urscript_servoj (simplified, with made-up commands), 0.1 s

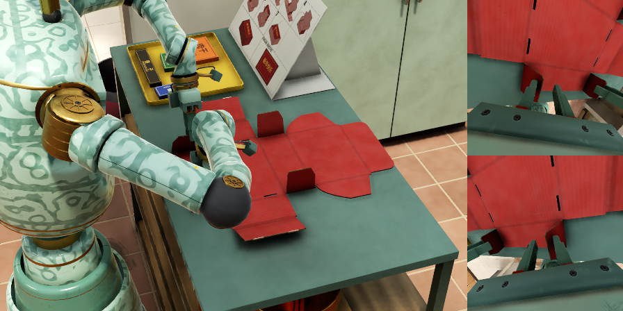R joints 81 45 -97 127 90 -73 105, 364 -90 73, 1 34 -94, -1 -94 -34, 32. L joints 81 44 -96 125 93 -74 102, 368 85 78, -1 -35 -94, -1 -94 35, 32. Torso joints 297. Base. Camera 41 -1409 1228, 22 75 -63, 96 -29 -2
right: servoj([1.4167, 0.7805, -1.6942, 2.2104, 1.5668, -1.2825, 1.8315])
right: rq_move(181)
left: servoj([1.4205, 0.7646, -1.6725, 2.1773, 1.6305, -1.2839, 1.7755])
left: rq_move(180)
set_torso([0.297])
set_base([0.000, 0.000, 0.0000])

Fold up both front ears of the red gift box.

right: servoj([1.3968, 0.6654, -1.7141, 2.1515, 1.5262, -1.3087, 1.9116])
left: servoj([1.4038, 0.6549, -1.6935, 2.1232, 1.5832, -1.3047, 1.8540])
set_base([0.000, 0.000, -0.0002])
